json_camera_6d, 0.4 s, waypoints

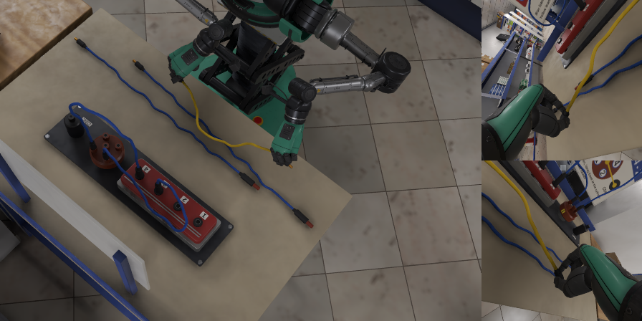R -183 -250 1718, -31 20 93, -74 57 -37, 3, tips 16 36 123, 16 61 125, 7 46 62, -10 43 56, -22 42 50. L 123 -4 1639, 14 57 81, 52 -74 43, 3, tips 15 -34 124, 16 -59 126, 7 -45 62, -10 -43 55, -22 -42 50. Base. Camera 1559, 10 -40 -91
{"right": {"position": [-0.183, -0.250, 1.718], "rotation": [0.602, 0.798, 0.035, -0.735, 0.571, -0.366], "gripper": 0.003, "thumb": [0.016, 0.036, 0.123], "index": [0.016, 0.061, 0.125], "middle": [0.007, 0.046, 0.062], "ring": [-0.010, 0.043, 0.056], "little": [-0.022, 0.042, 0.050]}, "left": {"position": [0.123, -0.004, 1.639], "rotation": [-0.845, -0.359, 0.397, 0.517, -0.737, 0.435], "gripper": 0.003, "thumb": [0.015, -0.034, 0.124], "index": [0.016, -0.059, 0.126], "middle": [0.007, -0.045, 0.062], "ring": [-0.010, -0.043, 0.055], "little": [-0.022, -0.042, 0.050]}, "base": [0.000, 0.000, 0.000]}

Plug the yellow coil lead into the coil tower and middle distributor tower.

{"right": {"position": [-0.213, -0.250, 1.680], "rotation": [0.587, 0.772, -0.243, -0.797, 0.501, -0.337], "gripper": 0.000, "thumb": [0.017, 0.046, 0.120], "index": [0.018, 0.050, 0.121], "middle": [0.007, 0.046, 0.062], "ring": [-0.010, 0.043, 0.055], "little": [-0.022, 0.042, 0.050]}, "left": {"position": [0.070, -0.026, 1.606], "rotation": [-0.900, -0.418, 0.122, 0.426, -0.787, 0.445], "gripper": 0.000, "thumb": [0.017, -0.048, 0.119], "index": [0.018, -0.043, 0.120], "middle": [0.007, -0.045, 0.063], "ring": [-0.011, -0.043, 0.055], "little": [-0.022, -0.042, 0.050]}, "base": [0.000, 0.000, 0.000]}
